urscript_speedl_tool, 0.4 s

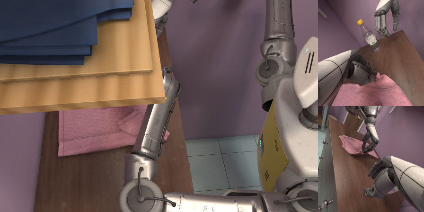R -14 866 1024, -14 99 -3, -66 -11 -75, 38, tips 14 24 134, 25 77 135, 6 78 135, -11 79 132. L -82 899 822, -3 99 14, 55 14 -83, 0, tips 17 -42 135, 26 -54 136, 6 -55 136, -11 -52 132. Base. Camera 1150, 1 77 63, 100 -1 0

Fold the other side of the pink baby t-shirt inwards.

speedl(in_tool([0.000, 0.000, 0.000, 0.00, 0.00, 0.00]), a=5) # right
rq_move(162) # right
set_thumb([0.000, 0.000, 0.000]) # right
set_index([0.000, 0.000, 0.000]) # right
set_middle([0.000, 0.000, 0.000]) # right
set_ring([0.000, 0.000, 0.000]) # right
speedl(in_tool([-0.024, 0.053, -0.023, 0.13, 0.05, 0.11]), a=5) # left
rq_move(255) # left
set_thumb([0.000, 0.000, 0.002]) # left
set_index([0.000, 0.000, 0.000]) # left
set_middle([0.000, 0.000, 0.000]) # left
set_ring([0.000, 0.000, 0.000]) # left
set_base([0.000, 0.000, 0.000])
